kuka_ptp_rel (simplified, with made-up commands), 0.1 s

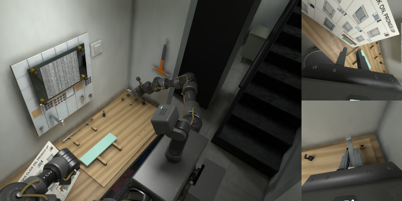R joints 90 68 -119 85 -14 -13 -75, 650 -565 124, 74 -3 -67, -4 -100 0, 14. L joints 129 39 -125 139 -58 -11 -132, 467 238 267, 41 -11 -91, 61 -70 36, 30. Torso joints 762. Base. Camera -57 506 1315, 31 -64 -70, -84 -54 12

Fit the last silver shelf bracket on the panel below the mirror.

R: PTP_REL {A1 1.70, A2 0.30, A3 0.89, A4 4.10, A5 -3.08, A6 -3.14, A7 1.84}
R: GRIP(0.0)
